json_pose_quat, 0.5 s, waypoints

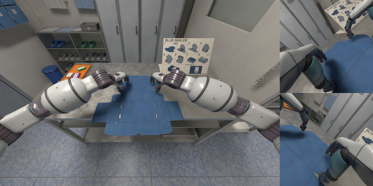R 758 -114 832, 23 8 -97, 93 29 24, 79, tips 22 9 154, 30 109 155, 6 108 154. L 759 122 834, 23 -8 -97, -92 30 -24, 90, tips 22 -3 153, 30 -113 155, 6 -113 155. Base. Head 0 48. Camera 231 0 1331, 67 0 -74, 0 -100 0
{"right": {"position": [0.758, -0.114, 0.832], "rotation": [0.069, 0.587, 0.801, 0.098], "gripper": 0.079, "thumb": [0.022, 0.009, 0.154], "index": [0.030, 0.109, 0.155], "middle": [0.006, 0.108, 0.154]}, "left": {"position": [0.759, 0.122, 0.834], "rotation": [0.073, -0.581, 0.804, -0.099], "gripper": 0.090, "thumb": [0.022, -0.003, 0.153], "index": [0.030, -0.113, 0.155], "middle": [0.006, -0.113, 0.155]}, "base": [0.000, 0.000, 0.000], "head": [-0.001, 0.835]}

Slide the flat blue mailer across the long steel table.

{"right": {"position": [0.748, -0.115, 0.827], "rotation": [0.070, 0.586, 0.801, 0.099], "gripper": 0.088, "thumb": [0.022, 0.001, 0.153]}, "left": {"position": [0.748, 0.120, 0.833], "rotation": [0.072, -0.582, 0.804, -0.098], "gripper": 0.092, "thumb": [0.022, -0.002, 0.154]}, "head": [0.001, 0.835]}
